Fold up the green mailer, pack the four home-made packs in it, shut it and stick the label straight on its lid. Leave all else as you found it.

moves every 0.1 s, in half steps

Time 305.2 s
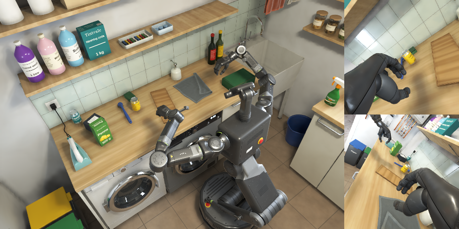C546 R563787628465593487413463467022t515528625i523566625m506565625r490540566l478539560e648798608 L459802541474591533557542429030t515476624i524431625m506431625r490460566l479461560e457782434

B509572507
B510573507
B510573507
B509571507
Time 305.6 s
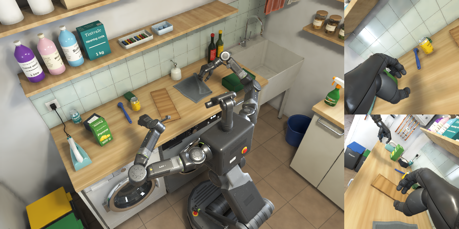C546 R533787611465593486414463465022t515528625i523566625m506565625r490540566l478539560e618798593 L430802522473591532558542430030t515476624i524431625m506431625r490460566l479461560e431782415

B509570507
B510570507
B509568507
B509566507
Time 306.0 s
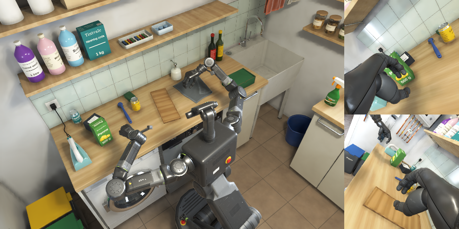C546 R504787594466593485415463463022t515528625i523566625m506565625r490540566l478539560e590798578 L404802503473591532560542432030t515476624i524431625m506431625r490460566l479461560e407782396

B509565506
B509563506
B508559506
B507556506
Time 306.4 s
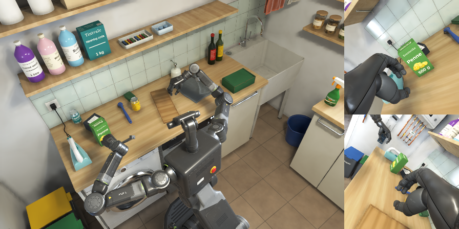C546 R478787578466593485415463462022t515528625i523566625m506565625r490540566l478539560e565798564 L380802485472591531561542433030t515476624i524431625m506431625r490460566l479461560e385782379

B507554505
B507550505
B507546505
B506542504
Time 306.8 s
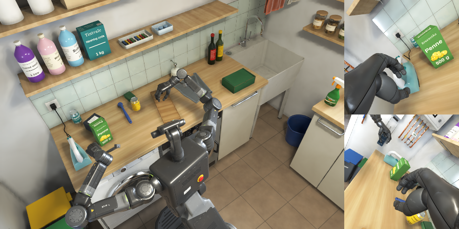C546 R458787565466593484416463460022t515528625i523566625m506565625r490540566l478539560e544798552 L361802471472591531562542434030t515476624i524431625m506431625r490460566l479461560e368782364

B505538503
B504534503
B504529503
B504526503
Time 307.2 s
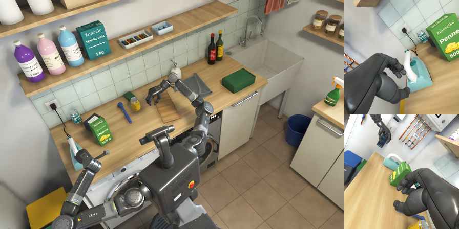C546 R445787556467593484416463460022t515528625i523566625m506565625r490540566l478539560e531798544 L348802461471591530563542434030t515476624i524431625m506431625r490460566l479461560e356782354

B503521502
B502516502
B501511501
B501506501
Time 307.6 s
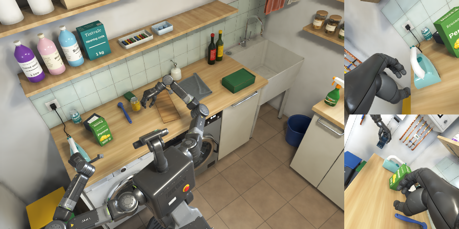C546 R438787551467593484417463459022t515528625i523566625m506565625r490540566l478539560e524798540 L342802456471591530563542435030t515476624i524431625m506431625r490460566l479461560e351782349

hold
hold
hold
hold
